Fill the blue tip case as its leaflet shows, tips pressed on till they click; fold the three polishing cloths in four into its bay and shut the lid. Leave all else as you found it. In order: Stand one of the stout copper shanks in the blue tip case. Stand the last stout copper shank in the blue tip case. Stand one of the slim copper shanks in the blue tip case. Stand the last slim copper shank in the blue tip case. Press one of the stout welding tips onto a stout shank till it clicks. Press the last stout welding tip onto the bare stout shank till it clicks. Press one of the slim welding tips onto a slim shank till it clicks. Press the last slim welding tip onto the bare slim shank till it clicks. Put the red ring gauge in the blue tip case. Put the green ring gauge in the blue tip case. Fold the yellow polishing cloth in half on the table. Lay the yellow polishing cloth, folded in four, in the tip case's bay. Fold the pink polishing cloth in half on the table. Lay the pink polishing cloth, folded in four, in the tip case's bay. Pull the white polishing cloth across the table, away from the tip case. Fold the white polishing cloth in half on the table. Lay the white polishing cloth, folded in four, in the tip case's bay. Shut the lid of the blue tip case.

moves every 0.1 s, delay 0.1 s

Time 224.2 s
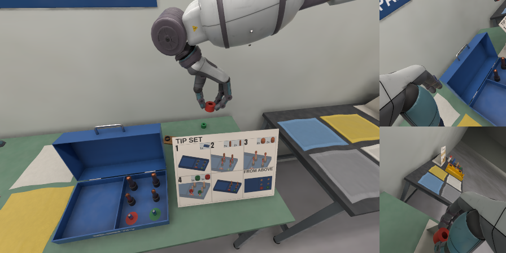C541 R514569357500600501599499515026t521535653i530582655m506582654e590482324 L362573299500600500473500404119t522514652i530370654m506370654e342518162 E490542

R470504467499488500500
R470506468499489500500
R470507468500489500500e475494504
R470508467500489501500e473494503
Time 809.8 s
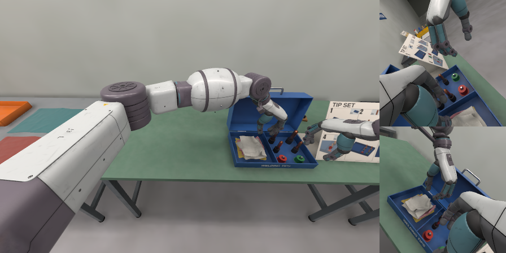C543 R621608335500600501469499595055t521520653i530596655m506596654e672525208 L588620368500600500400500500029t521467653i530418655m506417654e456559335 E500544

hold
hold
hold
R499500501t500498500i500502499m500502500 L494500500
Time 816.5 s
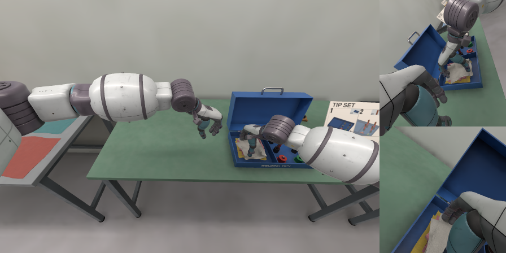C543 R574649371500600497496503600090t521503653i530613655m505613654e656582263 L521619363500600499413499450029t521467653i530418655m506417654e388553320 E500544

R499501500502499500500
R499501500
R499501499501500501500
R499501499501499501500
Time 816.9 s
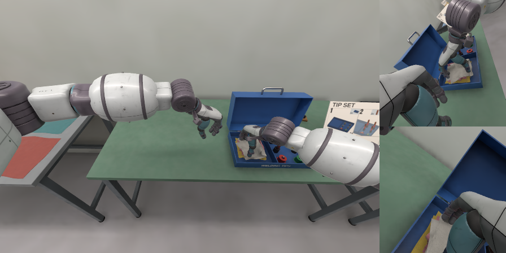C543 R574649371500600500495500600090t521503653i530613655m505613654e656582262 L521619363500600499413499450029t521467653i530418655m506417654e388552320 E500544

R498500499501499500500
R498500499
R498500499500499500500
R498500499
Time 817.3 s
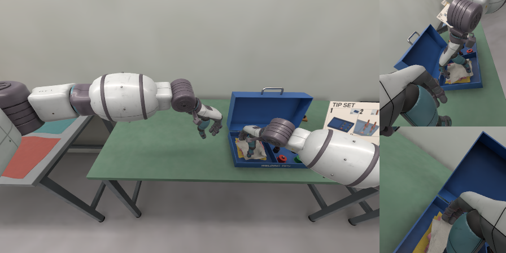C543 R573649371500600501494499600090t521503653i530613655m505613654e657582262 L521619363500600499413499450029t521467653i530418655m506417654e388552320 E500544

R498500499500499500500
R498500499
R498500498501499500500
R497500498
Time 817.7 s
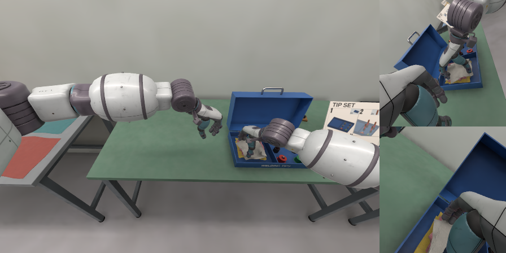C543 R572649370500600501493499600090t521503653i530613655m505613654e656582262 L521619363500600499413499450029t521467653i530418655m506417654e388552320 E500544

R497500498500499500500
R497500498500498500500
R498500499
hold
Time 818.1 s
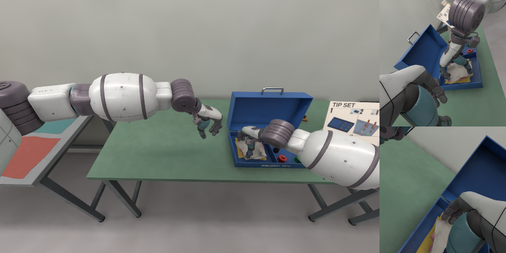C543 R571649370500600502490498600090t521503653i530613655m505613654e657582262 L521619363500600499413499450029t521467653i530418655m506417654e388552320 E500544

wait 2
R500499500
R500497500499500500500
R501495500
R501494500
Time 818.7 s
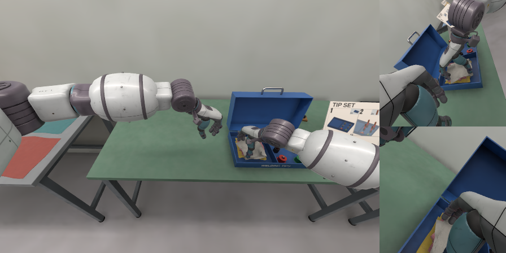C543 R571649369500600501490499600090t521503653i530613655m505613654e657582262 L521619363500600499413499450029t521467653i530418655m506417654e388552320 E500544

R501494500
R501494501500501500500
R502494501
R503496502500501500500
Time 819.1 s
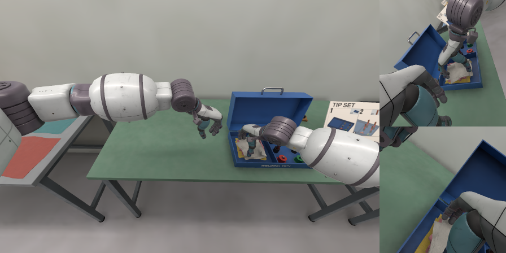C543 R571646370500600501491499600090t521503653i530613655m505613654e657581262 L521619363500600499413499450029t521467653i530418655m506417654e388552320 E500544

R505499503499502500500
R505500503
R505500503500502500500
R505499503
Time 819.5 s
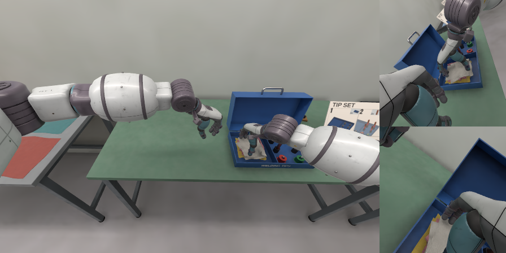C543 R573645371500600500493500600090t521503653i530613655m505613654e657580262 L521619363500600499413499450029t521467653i530418655m506417654e388552320 E500544

R505500503500502500500
R505500504
R504500504500502500500
R505500503500502500500
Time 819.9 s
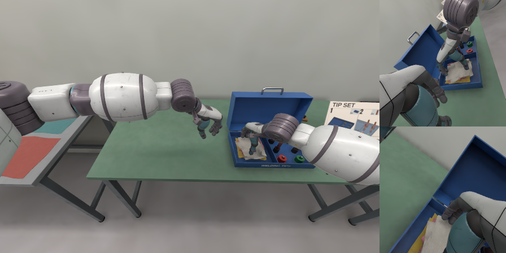C543 R575645372500600500496500600090t521503653i530613655m505613654e657580262 L521619363500600499413499450029t521467653i530418655m506417654e388553320 E500544

R505500503500502500500
R504502503500502500500
R502503502
R501505501
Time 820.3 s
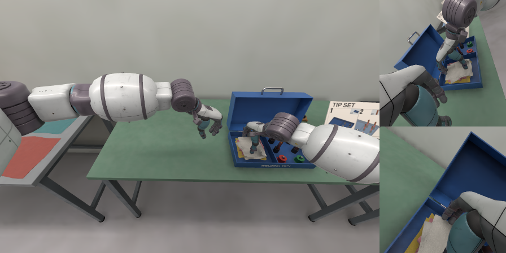C543 R577646374499600500499500600090t521503653i530613655m505613654e657580262 L521619363500600499413499450029t521467653i530418655m506417654e388553320 E500544

R500506500500501499500
R500506500
R500506500
R501506501
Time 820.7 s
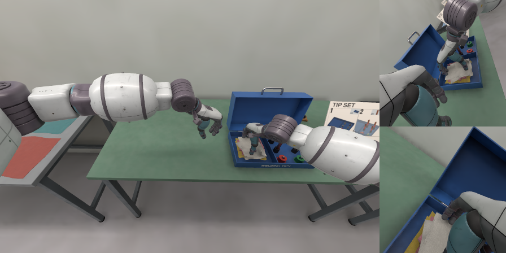C543 R577648374500600500500500600090t521503653i530613655m505613654e656581263 L521619363500600499413499450029t521467653i530418655m506417654e388552320 E500544

R500505500
R499503500
R499502500
R499501500
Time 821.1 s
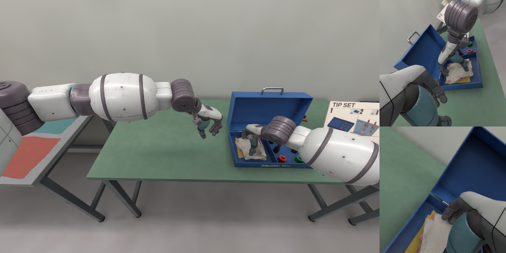C543 R577650374500600500500500600090t521503653i530613655m505613654e656582263 L521619363500600499413499450029t521467653i530418655m506417654e388552320 E500544

R498501499
hold
R498500499
R498500499
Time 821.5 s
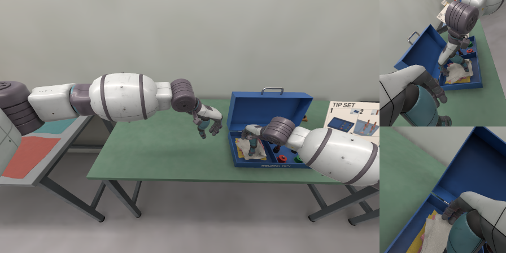C543 R577650373500600500500500600090t521503653i530613655m505613654e656582263 L521619363500600499413499450029t521467653i530418655m506417654e388552320 E500544

R498500498500499501500
R498500498
R498500499500499500500
R497500499
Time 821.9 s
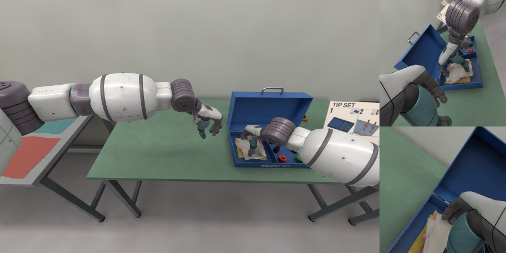C543 R576650373500600500499500600090t521503653i530613655m505613654e656582262 L521619363500600499413499450029t521467653i530418655m506417654e388552320 E500544

R497500499500499500500
R498500499
hold
hold
hold
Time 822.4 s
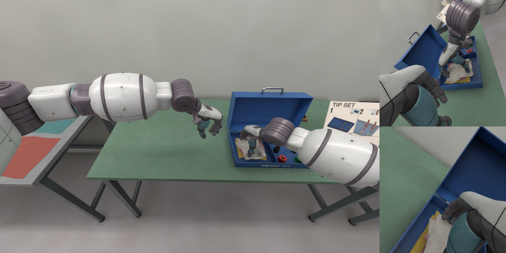C543 R575650372500600500498500600090t521503653i530613655m505613654e656583263 L521619363500600499413499450029t521467653i530418655m506417654e388553320 E500544

hold
R499500499
R498500498500499499500
hold
R498501499500500500500
R498501499
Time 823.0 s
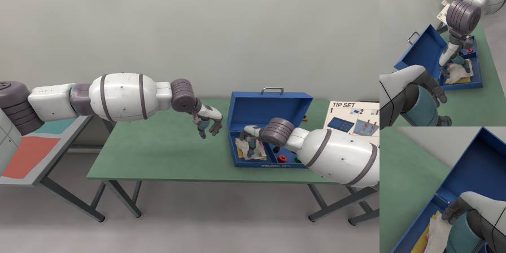C543 R574650372501600500497500600090t521503653i530613655m505613654e656583263 L521619363500600499413499450029t521467653i530418655m506417654e388552320 E500544

R498501499
R498500499
R498500498
R498500498
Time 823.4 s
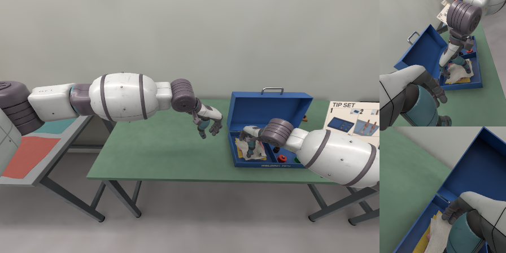C543 R573651371500600500497500600090t521503653i530613655m505613654e656583263 L521619363500600499413499450029t521467653i530418655m506417654e388552320 E500544

R499501499
R498501499
R498501499
R498500498
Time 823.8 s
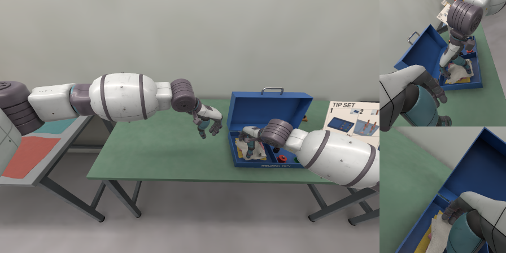C543 R573651371500600500497500600090t521503653i530613655m505613654e656583263 L521619363500600499413499450029t521467653i530418655m506417654e388552320 E500544

hold
hold
hold
R498501500500501500500
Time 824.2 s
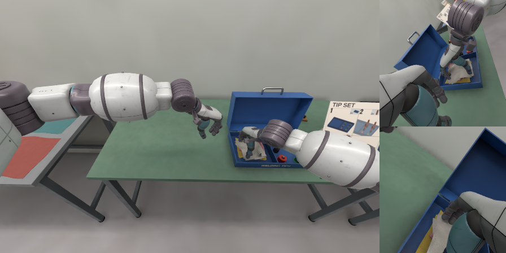C543 R572651370500600500497500600090t521503653i530613655m505613654e656583263 L521619363500600499413499450029t521467653i530418655m506417654e388552320 E500544

R497501499500502500500
R497501499500502500500
R498500499500502500500
R498500499
